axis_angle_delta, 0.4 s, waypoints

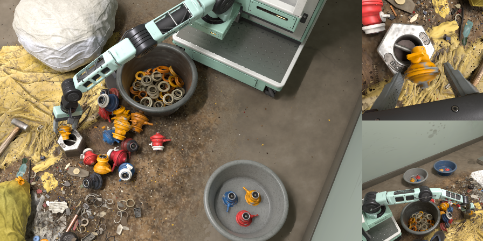R 938 -472 121, 44 -11 -89, 71 -56 42, 71. Camera 1335 284 1734, -38 -18 -91, -47 88 2

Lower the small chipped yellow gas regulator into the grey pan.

position: 0.3 -0.1 -0.6; rotation: -0.25 -0.97 0.05 0.1
